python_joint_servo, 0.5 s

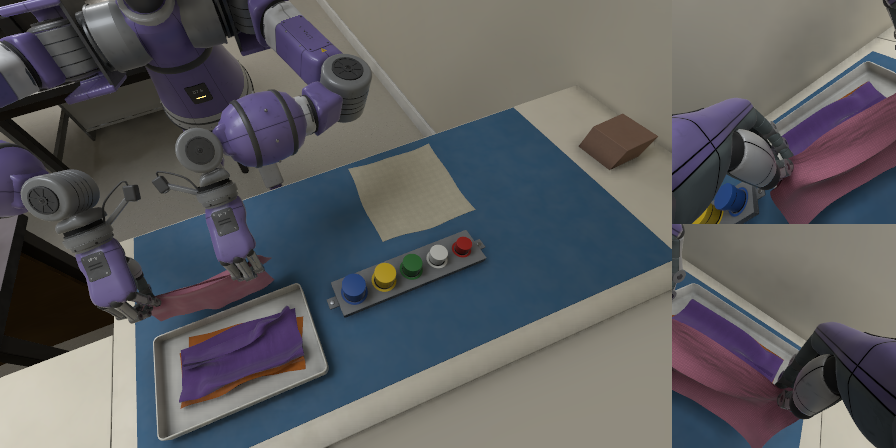R joints 135 50 -118 115 -127 57 -100, 554 -170 145, 5 3 -100, 100 0 5, 0, tips 10 43 122, 19 53 126, 4 59 124, -13 50 121. L joints 104 24 -80 105 39 -89 77, 555 3 145, 5 0 -100, -100 0 -5, 0, tips 17 -50 121, 21 -63 125, 4 -59 124, -12 -58 122. Torso joints 410. Base. Camera 867 122 674, -53 12 -84, 35 93 -9
right.servo_j([2.350, 0.880, -2.060, 2.001, -2.218, 0.991, -1.744])
right.gripper.move(0.000)
right.move_thumb(0.010, 0.043, 0.122)
right.move_index(0.019, 0.053, 0.126)
right.move_middle(0.004, 0.059, 0.124)
right.move_ring(-0.013, 0.050, 0.121)
left.servo_j([1.814, 0.420, -1.401, 1.832, 0.688, -1.546, 1.346])
left.gripper.move(0.000)
left.move_thumb(0.017, -0.050, 0.121)
left.move_index(0.021, -0.063, 0.125)
left.move_middle(0.004, -0.059, 0.124)
left.move_ring(-0.012, -0.058, 0.122)
torso.move(0.410)
base.move(0.000, 0.000, 0.000)

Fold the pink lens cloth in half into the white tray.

right.servo_j([2.290, 0.810, -2.053, 1.848, -2.196, 0.924, -1.796])
right.move_thumb(0.018, 0.064, 0.113)
right.move_index(0.020, 0.035, 0.118)
right.move_middle(0.004, 0.055, 0.122)
left.servo_j([1.793, 0.386, -1.398, 1.678, 0.686, -1.453, 1.268])
left.move_thumb(0.018, -0.063, 0.114)
left.move_index(0.020, -0.049, 0.120)
left.move_middle(0.004, -0.056, 0.122)
